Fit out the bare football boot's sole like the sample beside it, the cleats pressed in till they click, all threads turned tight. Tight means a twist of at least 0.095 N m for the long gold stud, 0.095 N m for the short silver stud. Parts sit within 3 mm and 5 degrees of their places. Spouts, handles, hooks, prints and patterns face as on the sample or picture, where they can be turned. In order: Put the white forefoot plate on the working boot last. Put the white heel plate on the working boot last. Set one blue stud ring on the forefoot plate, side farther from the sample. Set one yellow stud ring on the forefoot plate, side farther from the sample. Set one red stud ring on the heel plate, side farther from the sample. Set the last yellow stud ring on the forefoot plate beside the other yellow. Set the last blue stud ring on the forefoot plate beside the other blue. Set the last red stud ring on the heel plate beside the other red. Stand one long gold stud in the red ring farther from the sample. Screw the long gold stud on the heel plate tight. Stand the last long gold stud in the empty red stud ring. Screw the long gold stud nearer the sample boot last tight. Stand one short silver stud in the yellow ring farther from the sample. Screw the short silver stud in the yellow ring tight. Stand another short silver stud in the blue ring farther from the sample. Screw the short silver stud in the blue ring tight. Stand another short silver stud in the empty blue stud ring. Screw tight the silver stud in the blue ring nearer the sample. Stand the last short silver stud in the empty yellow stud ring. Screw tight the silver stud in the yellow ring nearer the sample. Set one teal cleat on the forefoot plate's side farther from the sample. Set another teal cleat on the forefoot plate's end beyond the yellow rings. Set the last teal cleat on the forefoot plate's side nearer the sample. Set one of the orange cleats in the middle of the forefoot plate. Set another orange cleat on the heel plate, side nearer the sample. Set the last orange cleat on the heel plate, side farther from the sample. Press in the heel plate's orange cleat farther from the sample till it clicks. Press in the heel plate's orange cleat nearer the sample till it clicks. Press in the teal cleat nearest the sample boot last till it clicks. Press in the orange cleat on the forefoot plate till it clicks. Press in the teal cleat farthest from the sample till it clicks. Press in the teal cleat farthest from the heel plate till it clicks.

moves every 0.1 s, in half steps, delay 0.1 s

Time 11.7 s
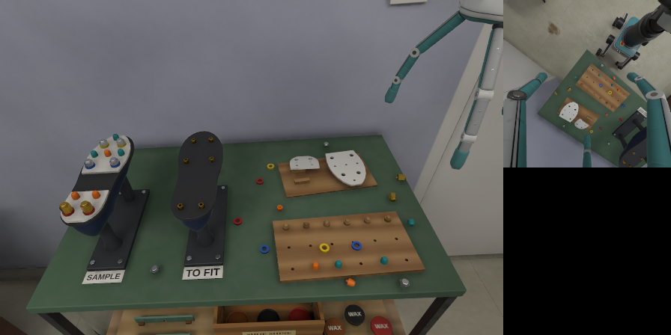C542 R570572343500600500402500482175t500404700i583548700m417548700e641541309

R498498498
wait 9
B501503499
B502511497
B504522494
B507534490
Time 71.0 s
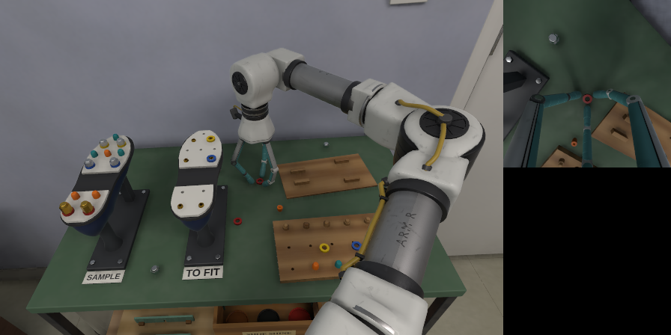C542 R496648393500600500598500518028t500480700i518510700m483510699e560576331

hold
R500496500
hold
hold
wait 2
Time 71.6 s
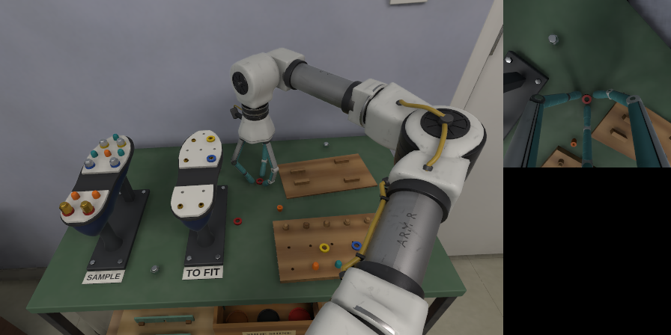C542 R497648394500600500598500518028t500480700i518510700m483510699e561576331

hold
R500496498
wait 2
Rt500505500i495497500m504498500
hold
Rt500506500i495497500m504497500
Rt500505500i495497500m504497500
Rt500505500i495497500
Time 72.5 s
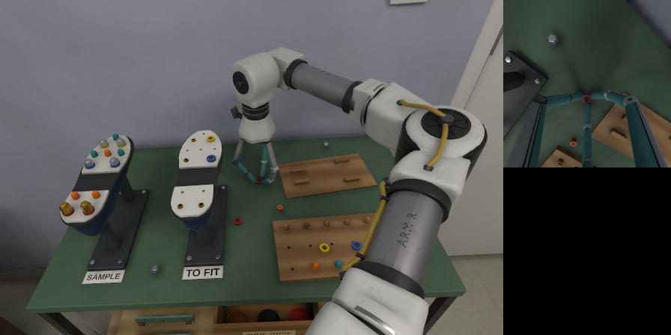C542 R497648394500600500598500518017t500485700i513507700m487508699e561576331

Rt500501500i499499500m499500500
R498500498t500505498i494497497m506497498
Rt500507497i491495496m510494496
hold
Rt500506498i491495497m509495497
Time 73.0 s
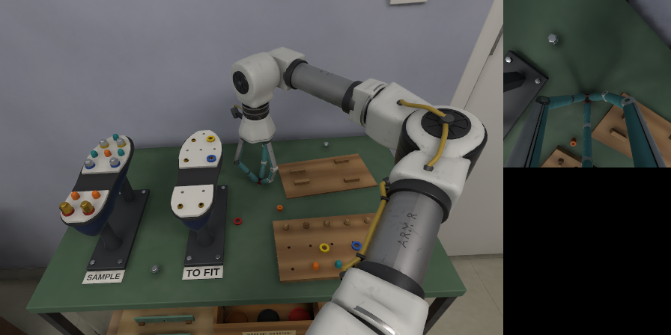C542 R497648394500600500598500518008t500491699i508505699m490506699e561576331

Rt500507497i490494496m510494496
Rt500508498i488494496m511493496
Rt500509497i487493495m513493495
Rt500510496i486492494m514492494
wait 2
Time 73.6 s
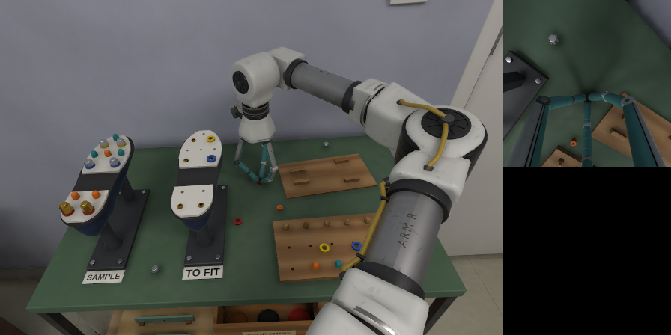C542 R497648394500600500598500518007t500491698i508505699m490506699e561576331

R498478494
R498456486
R497424470
R498402452
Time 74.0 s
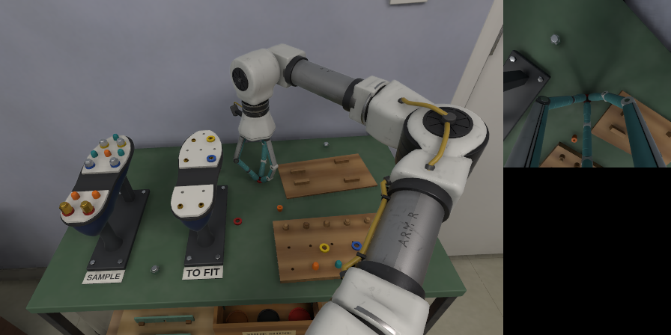C542 R497644393500600500598500518007t500491698i509505699m490506699e561575330

R500390436
R499386424
R493386416e521456467
R487392409e517456469
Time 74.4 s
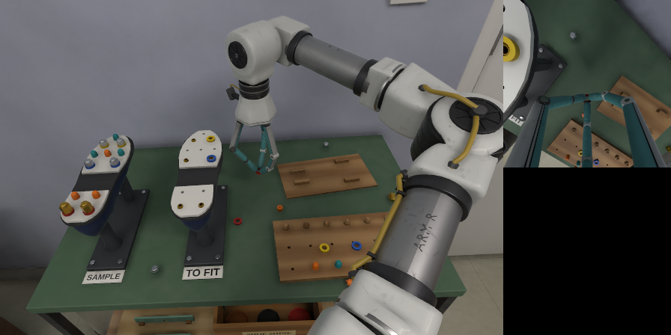C542 R497628383500600501598500518007t500491698i509505699m490506699e564569326

R473400403e509456474
R460410399e501458482
R444424396e492462490
R430436395e482460495
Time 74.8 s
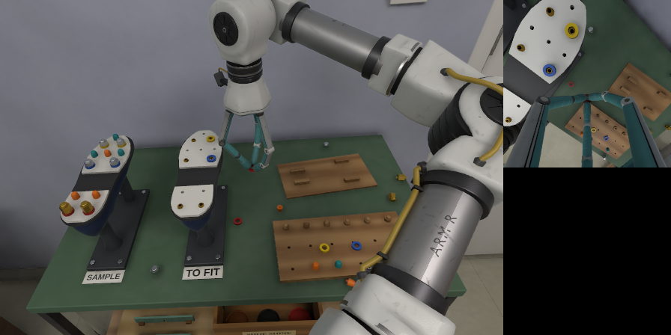C542 R493612368500600501598500518007t500491698i509505699m490506699e566561322

R420446393
R416456395
R415464399
R421476405
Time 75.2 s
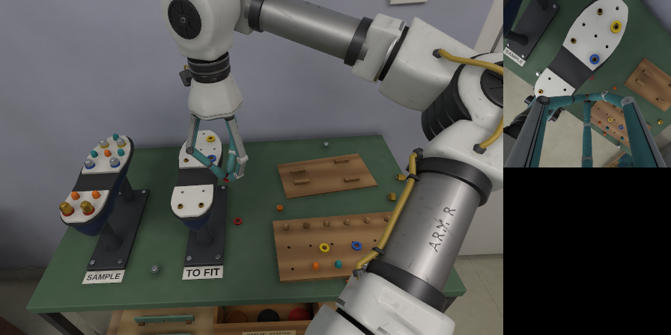C542 R480604352500600501598500518007t500491698i509505699m490506699e562554321

R439494426
R458514448e484494507
R477518471
hold
